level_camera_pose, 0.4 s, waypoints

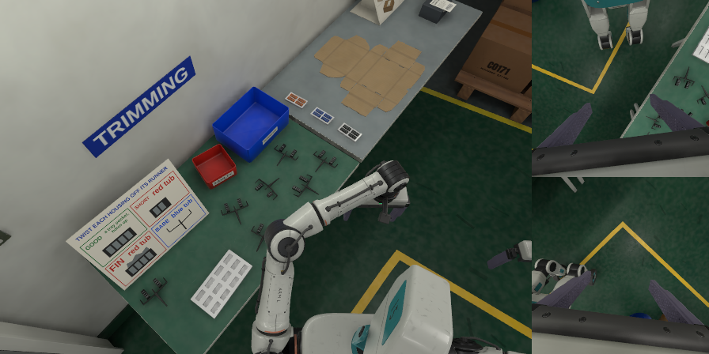R 713 1115 276, 0 100 0, 100 0 -4, 128. L 272 1025 406, 0 100 0, -100 0 4, 128. Base. Camera 2141, -4 88 47, 100 4 0
R678779319500600500600500496128 L568756352500600500400500504128 B500500500

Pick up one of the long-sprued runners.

B594500500
